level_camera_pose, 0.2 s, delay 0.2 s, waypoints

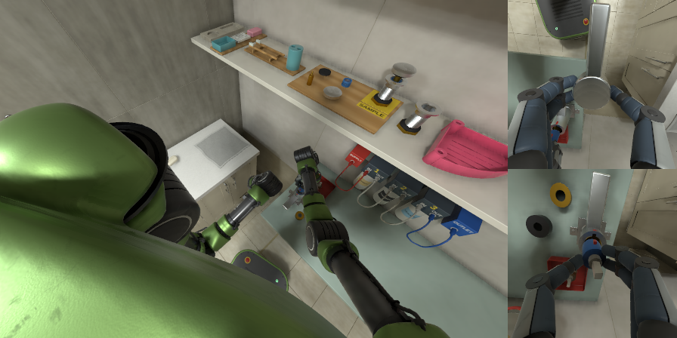R 266 818 402, -5 100 3, -84 -5 54, 24, tips 0 -20 144, 12 21 146, -12 22 146. L 18 786 327, 4 100 -4, -68 6 73, 41, tips 0 30 145, 12 -29 146, -12 -27 146. Base. Camera 976, 0 85 53, 100 0 0
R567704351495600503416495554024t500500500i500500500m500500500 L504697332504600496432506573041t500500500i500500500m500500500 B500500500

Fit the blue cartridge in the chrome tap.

R567707351496600503416494554010t500535481i500468484m500467484 L504697332504600496432506573027t500475493i500523492m500519495
